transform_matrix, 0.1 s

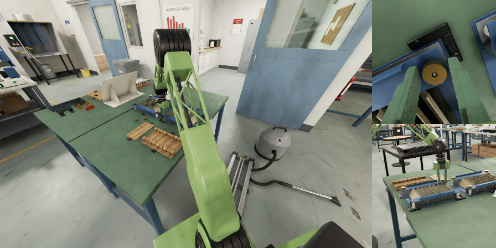R 902 -67 52, 0 0 -100, 94 34 0, 36. Base. Camera 18 156 628, 72 -35 -60, -44 -90 0
matrix: -0.343 0.939 -0.004 0.902 0.939 0.343 0.001 -0.067 0.002 -0.003 -1.000 0.052; gripper: 0.036
base: 0.000 0.000 0.000

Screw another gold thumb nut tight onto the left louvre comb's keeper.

matrix: -0.647 0.762 -0.004 0.903 0.762 0.647 -0.001 -0.067 0.002 -0.003 -1.000 0.052
